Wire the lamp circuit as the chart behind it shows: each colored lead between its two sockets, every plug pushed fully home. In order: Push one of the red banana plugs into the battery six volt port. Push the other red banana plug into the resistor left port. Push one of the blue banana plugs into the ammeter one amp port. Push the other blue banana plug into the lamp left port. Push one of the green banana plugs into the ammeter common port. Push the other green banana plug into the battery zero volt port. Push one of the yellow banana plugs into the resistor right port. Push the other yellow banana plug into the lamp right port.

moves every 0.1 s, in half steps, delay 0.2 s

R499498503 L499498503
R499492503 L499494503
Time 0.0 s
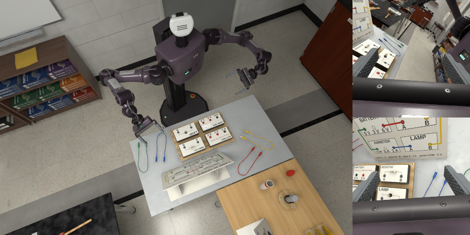C564 R448779351551573455417529453110e376753443 L564777434412507454456457579110e602789540

R499480503e501482497 L499480503e501482497
R499464503e499464498 L499464503e501464497
R499452503e501454497 L499452503e502454499
R499450503e500456496 L499450503e501458497
R501452502e500458496 L499452503e501460497
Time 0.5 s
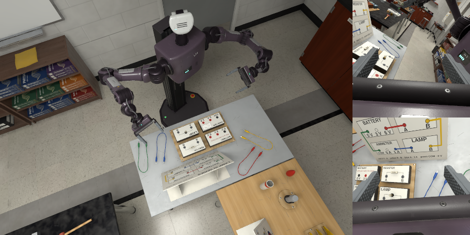C564 R448772351551573455417529453110e376747443 L564770434412507454456457579110e602782540

R501458502e501460497 L499460503e501460497
R499468503e500462500 L499470503e500460500
R499482503e499474503 L501482502e498472501
hold
L499500503
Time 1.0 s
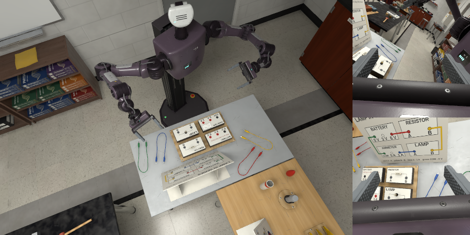C564 R448763351551573455417529453110e376737443 L564761434412507454456458579110e602772540

hold
hold
hold
B503506505
B509519515
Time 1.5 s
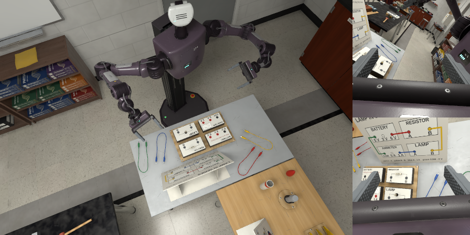C564 R448763351551573455417529453110e376737443 L564761434412507454456457579110e602772540

B516534525
B520543532
B521545534
B518540531
B513529523
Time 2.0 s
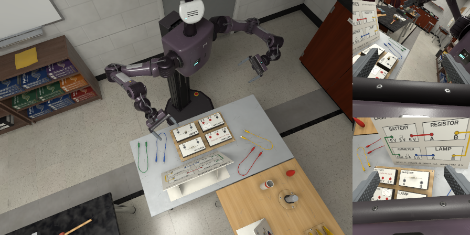C564 R482763355555573460422529445110e400737438 L590761447416507446448457574110e616772557

B506514511
B505508507
B511516513
B519530524
B525540531
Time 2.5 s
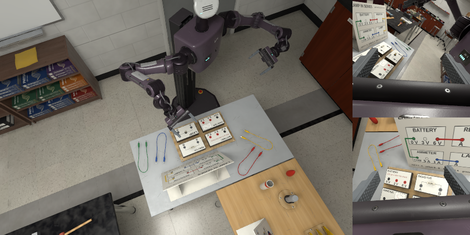C564 R498763357558573463425530441110e416737437 L600760456420508441444458571110e624772567

B527543534
B525539530
B518529522
B509514511
B505507507
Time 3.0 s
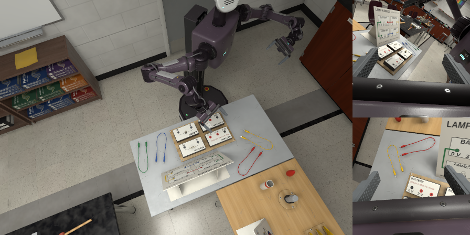C564 R544762366561574470432528432110e447737434 L634761476427506432436457564110e640772587

B511512513
B522525523
B530535531
B533539534
B531535531
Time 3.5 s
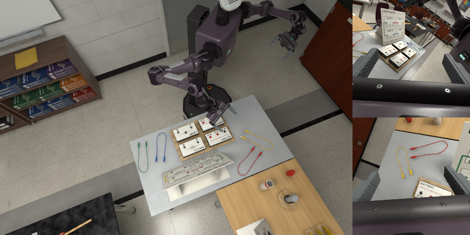C564 R562763368564573475437530428110e466737431 L645760484432508428432458560110e648772597

B523526523
B512514512
B506506507
B511510512
B523521523
